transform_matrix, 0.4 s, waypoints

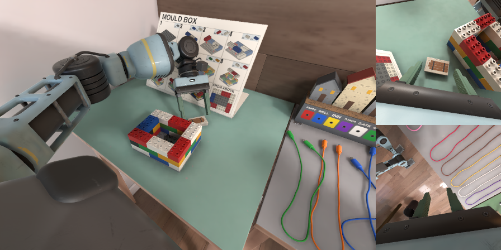R 384 -403 155, 0 -1 -100, 92 -39 0, 41. L 556 284 32, -39 -51 -77, -81 59 1, 78. Base. Head 38 43. Camera 207 50 374, 58 44 -69, 61 -79 0
right matrix: 0.393 0.919 -0.004 0.384 0.919 -0.394 -0.012 -0.403 -0.012 0.001 -1.000 0.155; gripper: 0.041
left matrix: -0.444 -0.809 -0.386 0.556 -0.625 0.588 -0.513 0.284 0.642 0.013 -0.766 0.032; gripper: 0.078
base: 0.000 0.000 0.000
head: 0.655 0.757

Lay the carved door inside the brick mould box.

right matrix: 0.393 0.919 -0.004 0.385 0.919 -0.393 -0.012 -0.403 -0.013 0.001 -1.000 0.155
left matrix: -0.444 -0.808 -0.386 0.556 -0.624 0.589 -0.514 0.285 0.643 0.013 -0.766 0.015
head: 0.654 0.757
